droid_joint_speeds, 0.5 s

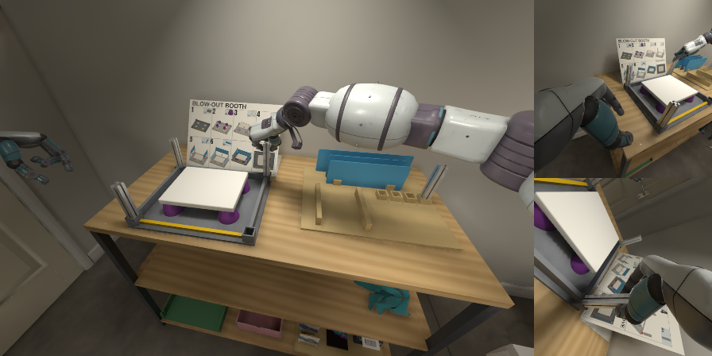R joints 120 41 -91 90 73 -41 -26, 925 -116 165, 55 -17 -82, 33 95 2, 8, tips 21 37 153, 24 76 155, 9 56 78. L joints 93 48 -25 49 94 -96 -23, 824 522 188, -28 -50 -82, -87 49 0, 25, tips 22 -26 154, 22 -90 155, 9 -54 93. Torso joints 406. Base. Head -9 36. Camera 233 -13 533, 80 -12 -59, -15 -99 0

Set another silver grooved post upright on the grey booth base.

[-0.04, 0.00, 0.00, 0.00, -0.03, 0.02, 0.01, 1.00, 0.000, 0.000, 0.000, 0.000, 0.000, 0.000, 0.000, 0.000, 0.000, 0.00, 0.00, 0.00, 0.00, 0.00, 0.00, 0.00, 0.79, 0.000, 0.000, 0.000, 0.000, 0.000, 0.000, 0.000, 0.000, 0.000, 0.000, 0.000, 0.000, 0.000, 0.00, 0.00]
